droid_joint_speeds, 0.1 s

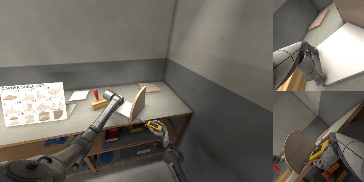R joints 7 5 -33 97 51 -6 40, 602 77 14, 23 97 -1, 96 -22 16, 35, tips 14 23 133, 24 74 135, 7 74 135, -12 71 131. L joints 25 28 -5 95 18 -78 6, 700 404 19, 6 15 -99, -100 8 -5, 101, tips 9 8 133, 24 -106 137, 6 -113 135, -11 -113 131. Torso joints 711. Base. Head 20 33. Camera 138 32 610, 79 29 -55, 34 -94 0

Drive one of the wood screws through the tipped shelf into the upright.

[0.00, 0.00, 0.00, 0.00, 0.00, 0.00, 0.00, 0.80, 0.000, 0.000, 0.000, 0.000, 0.000, 0.000, 0.000, 0.000, 0.000, 0.000, 0.000, 0.000, 0.00, 0.00, 0.00, 0.00, 0.00, 0.00, 0.00, 0.17, 0.000, 0.000, 0.000, 0.000, 0.000, 0.000, 0.000, 0.000, 0.000, 0.000, 0.000, 0.000, 0.000, 0.000, 0.000, 0.00, 0.00, 0.00]
